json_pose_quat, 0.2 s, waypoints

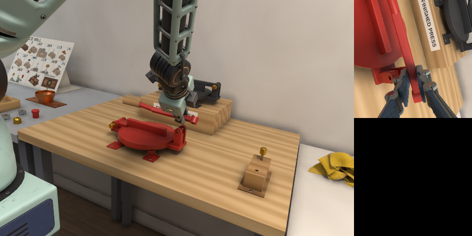R 588 -64 131, 73 20 -65, 67 1 75, 15. Base. Camera -116 -390 406, 84 41 -34, 46 -88 9
{"arm": {"position": [0.588, -0.064, 0.131], "rotation": [0.224, 0.612, 0.673, 0.350], "gripper": 0.015}, "base": [0.000, 0.000, 0.000]}

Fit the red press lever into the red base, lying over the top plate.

{"arm": {"position": [0.590, -0.047, 0.136], "rotation": [0.126, 0.656, 0.698, 0.258], "gripper": 0.000}}
